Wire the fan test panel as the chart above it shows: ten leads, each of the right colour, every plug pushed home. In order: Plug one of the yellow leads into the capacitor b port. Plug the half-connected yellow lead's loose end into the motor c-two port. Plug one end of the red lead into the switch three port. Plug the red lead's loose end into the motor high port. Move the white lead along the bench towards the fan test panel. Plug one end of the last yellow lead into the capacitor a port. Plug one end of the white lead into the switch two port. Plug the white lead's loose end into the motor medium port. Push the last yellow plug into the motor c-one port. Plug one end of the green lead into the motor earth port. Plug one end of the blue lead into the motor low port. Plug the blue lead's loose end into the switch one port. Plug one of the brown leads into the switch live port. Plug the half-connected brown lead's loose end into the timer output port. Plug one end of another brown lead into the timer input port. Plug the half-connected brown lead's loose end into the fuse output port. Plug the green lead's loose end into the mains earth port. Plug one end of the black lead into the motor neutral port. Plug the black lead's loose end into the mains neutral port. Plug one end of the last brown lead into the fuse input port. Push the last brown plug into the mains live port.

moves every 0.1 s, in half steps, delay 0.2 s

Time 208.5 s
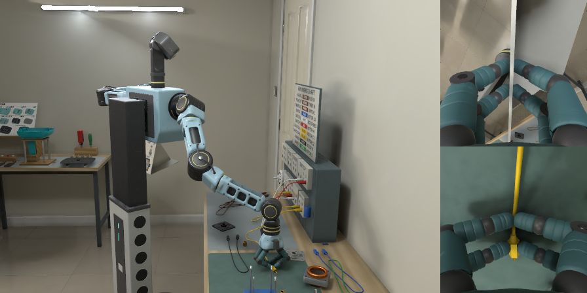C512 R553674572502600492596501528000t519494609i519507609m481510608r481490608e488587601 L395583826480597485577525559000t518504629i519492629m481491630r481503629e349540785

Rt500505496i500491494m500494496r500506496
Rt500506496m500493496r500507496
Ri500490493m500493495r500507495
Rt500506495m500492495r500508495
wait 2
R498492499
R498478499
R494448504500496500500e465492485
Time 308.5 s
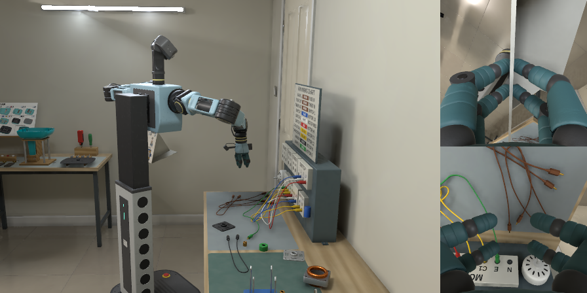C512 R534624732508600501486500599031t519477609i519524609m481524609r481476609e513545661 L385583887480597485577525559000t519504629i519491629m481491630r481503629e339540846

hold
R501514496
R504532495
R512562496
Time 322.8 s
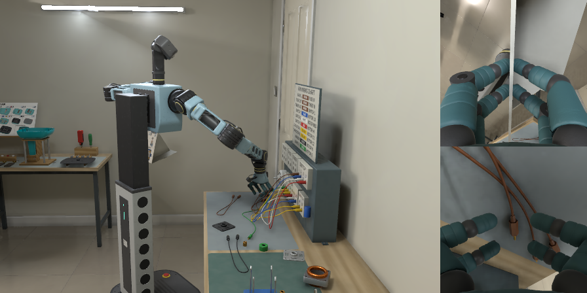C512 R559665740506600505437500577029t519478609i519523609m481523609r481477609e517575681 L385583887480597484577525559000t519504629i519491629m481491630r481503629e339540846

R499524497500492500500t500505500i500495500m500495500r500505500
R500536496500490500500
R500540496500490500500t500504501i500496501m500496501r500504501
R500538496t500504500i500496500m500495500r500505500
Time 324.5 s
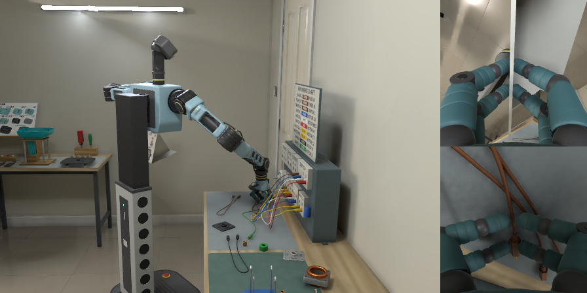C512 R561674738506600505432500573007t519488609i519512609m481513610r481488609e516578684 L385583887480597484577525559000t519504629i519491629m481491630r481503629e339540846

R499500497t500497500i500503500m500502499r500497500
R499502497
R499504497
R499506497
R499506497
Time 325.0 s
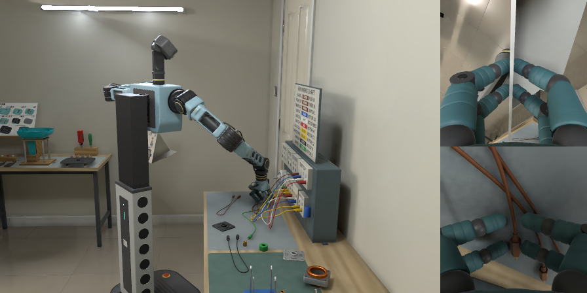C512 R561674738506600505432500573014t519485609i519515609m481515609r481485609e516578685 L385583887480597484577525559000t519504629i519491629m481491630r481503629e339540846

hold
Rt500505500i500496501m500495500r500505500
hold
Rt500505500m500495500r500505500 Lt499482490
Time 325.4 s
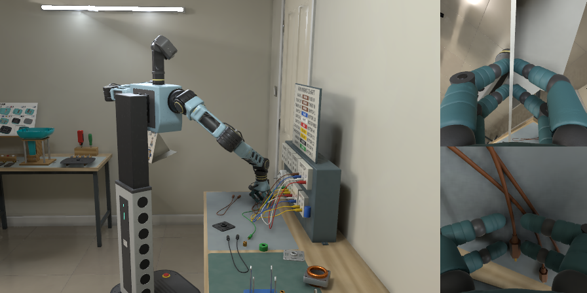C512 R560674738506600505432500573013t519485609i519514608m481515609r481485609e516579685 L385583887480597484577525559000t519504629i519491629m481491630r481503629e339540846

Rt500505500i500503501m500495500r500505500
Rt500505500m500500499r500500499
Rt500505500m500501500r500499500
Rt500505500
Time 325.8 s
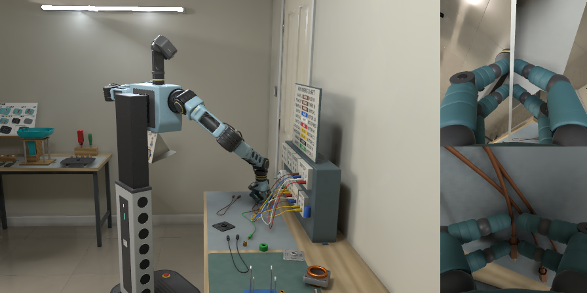C512 R560674738506600505432500573005t519491609i519512607m481511610r481490610e516579685 L385583887480597484577525559000t518504629i519491629m481491630r481503629e339540846

Rt500505500i500502502
hold
Rt500501498i500498500m500496498r500504498
Rt500502498i500496500m500494497r500506497
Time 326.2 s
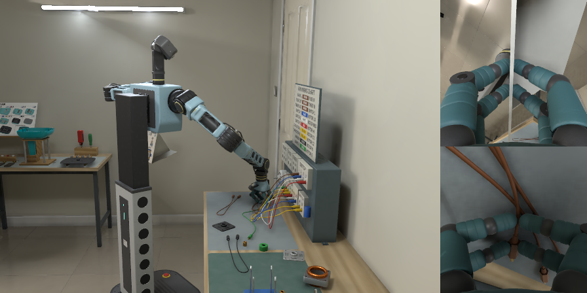C512 R561674738506600505432500573000t519497609i519513607m481512609r481488609e516579685 L385583887480597484577525559000t518504629i519491629m481491630r481503629e339540846

hold
hold
R499500497
R500488496t500502498
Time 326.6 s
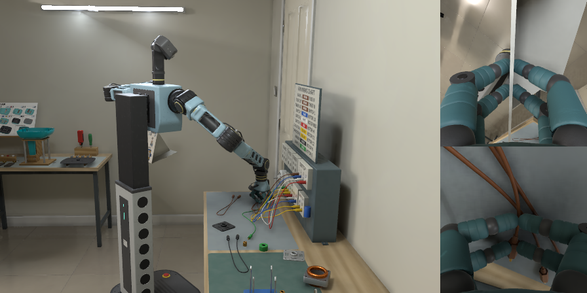C512 R560674738506600505432500573000t519497609i519512607m481510609r481490609e516579685 L385583887480597484577525559000t518504629i519491629m481491630r481503629e339540846

R500470496
R497440497
R490408498
R469380497
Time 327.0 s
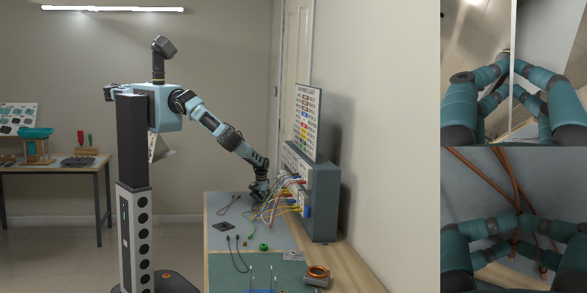C512 R560672738506600505432500573000t519497609i519511608m481510609r481490609e516577683 L385583887480597484577525559000t518504629i519491629m481491630r481503629e339540846

R447362493500500500500
R429358480499504502500
R422360463499512502500
R431374432499522504500
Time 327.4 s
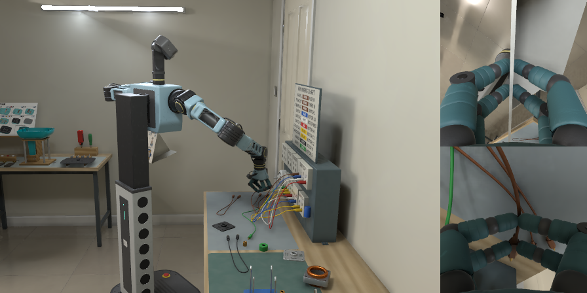C512 R556653737507600506432501574000t519497609i519511608m481510609r481490609e517565672 L385583887480597484577525559000t518504629i519491629m481491630r481503629e339540846

R446388403499534504500
R466406380499542504500
R481418367499550504500e443340453
R494428361500552506500
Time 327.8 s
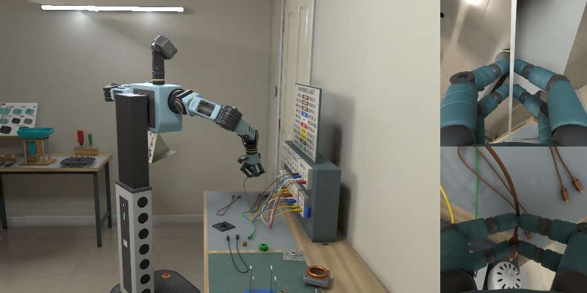C512 R546634727508600504442501581000t519497609i519511608m481510609r481490609e512542660 L385583887480597484577525559000t518504629i519491629m481491630r481503629e339540846

R506434359500554506500
R517440357500556504500
R533446361499554502500i500498499
R566460380499548502500
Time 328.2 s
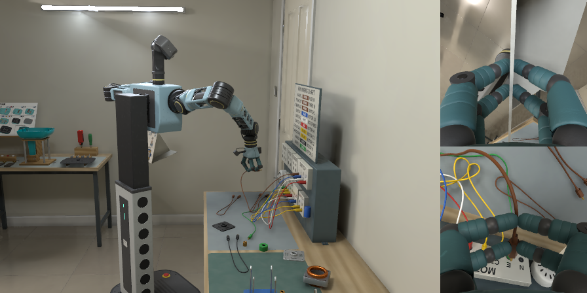C512 R545622705506600502467500594000t519497609i519511608m481510609r481490609e501520656 L385583887480597484577525559000t518504629i519491629m481491630r481503629e339540846

R597474406499538502500
R623492444
R633504475
R618510493
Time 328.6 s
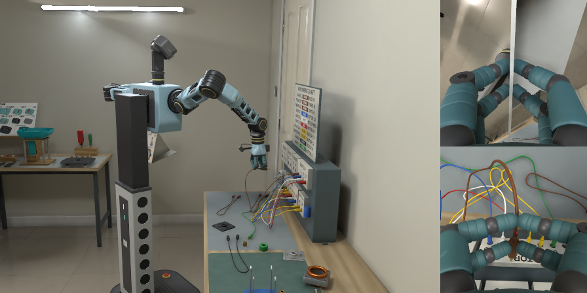C512 R555616687505600501491500600000t519497609i519511608m481510609r481490609e500519655 L385583887480597484577525559000t518504629i519491629m481491630r481503629e339540846

R592508500
R555504501
hold
hold
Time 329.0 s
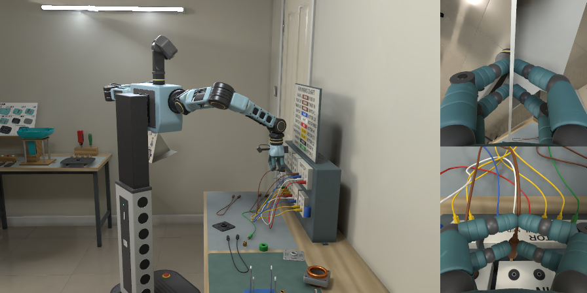C512 R573617685504600501494500600000t519498609i519511608m481510609r481490609e508531657 L386583887480597484577525559000t518504629i519491629m481491630r481503629e339540846

hold
hold
hold
hold
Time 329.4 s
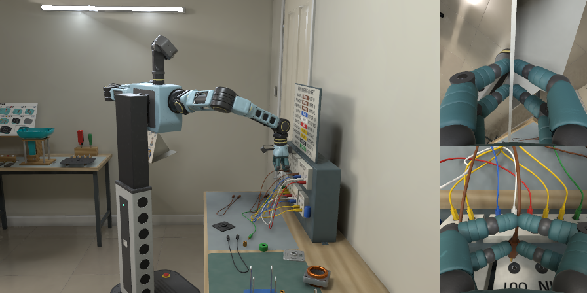C512 R575617686505600500494500600000t519498609i519511608m481510609r481490609e508532657 L385583887480597485577525559000t518504629i519491629m481491630r481503629e339540846

hold
hold
Lt501482490m500538469
hold
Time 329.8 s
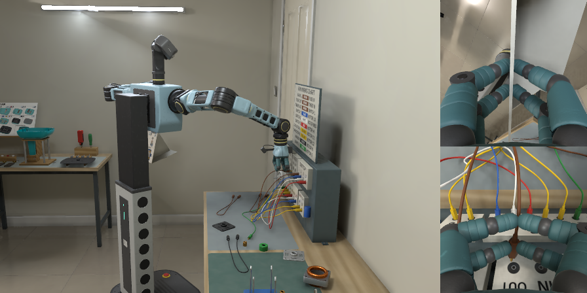C512 R576617686505600500494500600000t519498609i519511608m481510609r481490609e508532657 L385583887480597484577525559000t518504629i519491629m481491630r481503629e339540846

hold
hold
hold
R501498498501494498500
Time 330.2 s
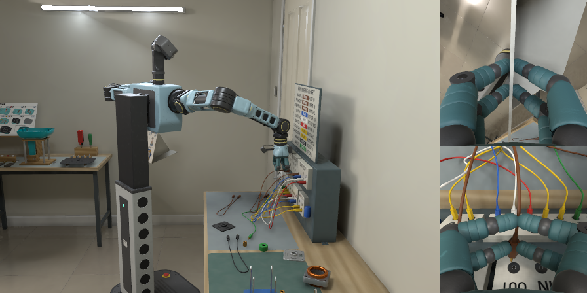C512 R576617686505600500494500600000t519498609i519511608m481510609r481490609e508532657 L385583887480597484577525559000t519504629i519491629m481491630r481503629e339540846

R506498496500482494500
R508498495501478492500
R508498495500482494500
R508500496501490496500
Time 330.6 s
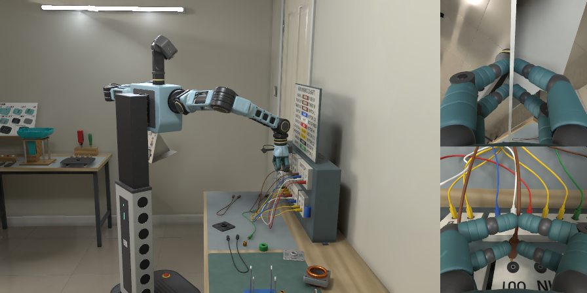C512 R576617686507600500489500599000t519498609i519511608m481510609r481490609e508531657 L385583887480597484577525559000t519504629i519491629m481491630r481503629e339540846

R507500498
R509500499
R509500499
R509498499
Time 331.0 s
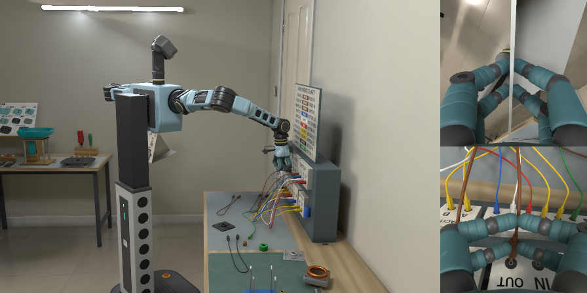C512 R578617685509600501483500599000t519498609i519511608m481510609r481490609e508532657 L385583887480597485577525559000t519504629i519491629m481491630r481503629e339540846

R507498498
R507498498
R507500498
R507500498
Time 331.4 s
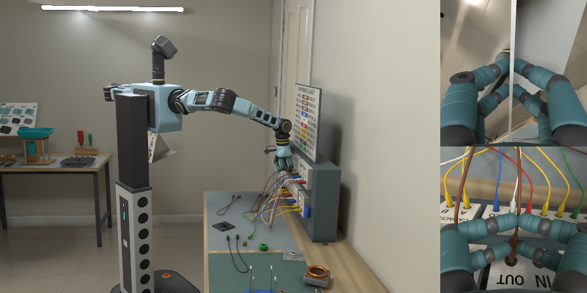C512 R579617685509600501483500599000t519498609i519511608m481510609r481490609e509533658 L385583887480597485577525559000t519504629i519491629m481491630r481503629e339540846

R509500499
R509500499
R511500500i500498499m500495497r500505497
R511500500t500502498i500497498m500494496r500506496
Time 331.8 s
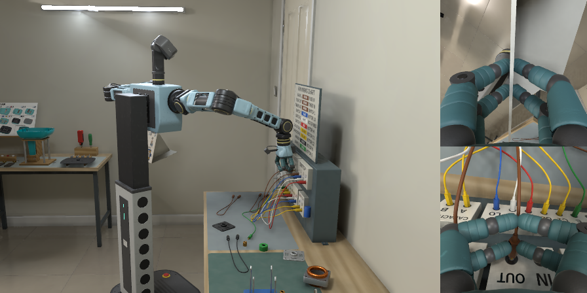C512 R580617685509600501483500599000t519498608i519511608m481510609r481490609e510535658 L385583887480597485577525559000t519504629i519491629m481491630r481503629e339540846

R511500500t500503498i500496498r500507496
R509500499i500496498m500493496
Rt500503498i500496498r500508495
R501500498t500504497i500495497m500492495r500509494
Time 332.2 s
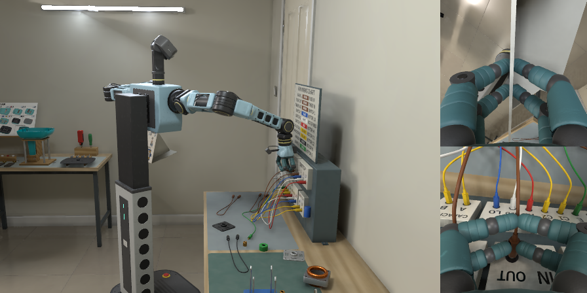C512 R582617686509600501483500599000t519498608i519510607m481510609r481490609e510536659 L385583887480597485577525559000t519504629i519491629m481491630r481503629e339540846

Ri500494497m500491494
Rt500504497i500494496m500490494r500510493
Rt500505496i500493495m500490493
Ri500493496
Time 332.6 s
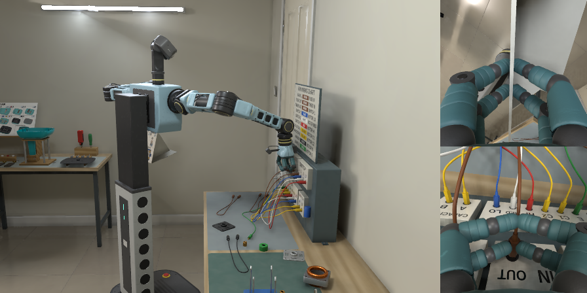C512 R582617685509600501483500599000t519499608i519510607m481510609r481490609e510536659 L385583887480597485577525559000t519504629i519491629m481491630r481503629e339540846

R500500500m500490493r500511492
hold
R503500499
R504500500
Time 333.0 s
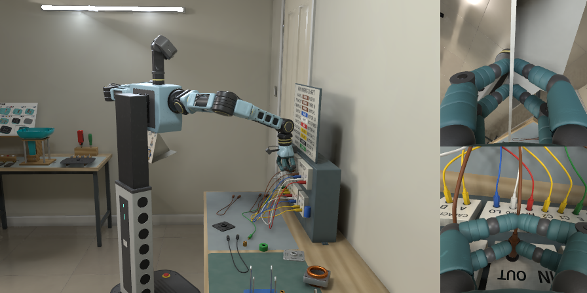C512 R582617685509600501483500599000t519499608i519510607m481510609r481490609e510536659 L385583887480597485577525559000t519504629i519491629m481491630r481503629e339540846

R507500498
R511500500
R515500499
R517500500
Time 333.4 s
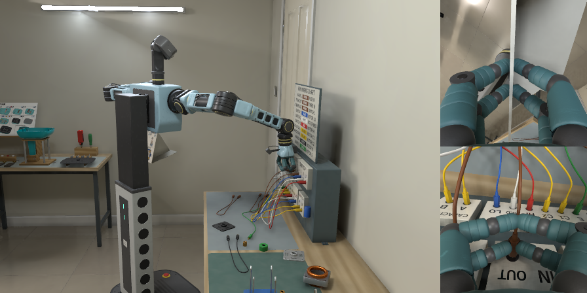C512 R582617685509600501483500599000t519499608i519510607m481510609r481490609e510536659 L385583887480597485577525559000t519504629i519491629m481491630r481503629e339540846

R516500502
R515500501
hold
hold
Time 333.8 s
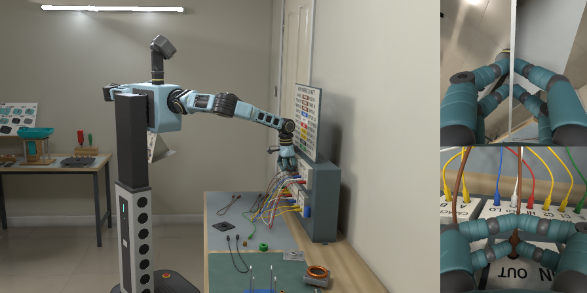C512 R583617685509600501483500599000t519499608i519510607m481510609r481490609e511538659 L385583887480597485577525559000t519504629i519491629m481491630r481503629e339540846

hold
R500500500t500504497i500494496r500510493
R494500500t500498499i500498498m500496496r500505495
Rt500489501i500504501m500503499r500497499
